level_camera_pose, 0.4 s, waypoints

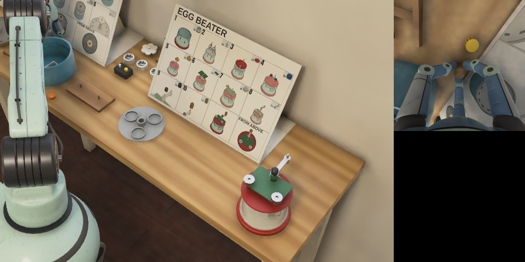R -502 1154 1397, 0 100 0, 68 0 73, 14, tips 0 -14 145, 13 8 145, -13 7 145. Base. Camera 1170, 0 76 65, 100 0 0
R375788599500600500568500573014t500500500i500500500m500500500 B500500500

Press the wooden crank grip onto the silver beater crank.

R375783599500600500568500573000t500513493i481490489m518491490
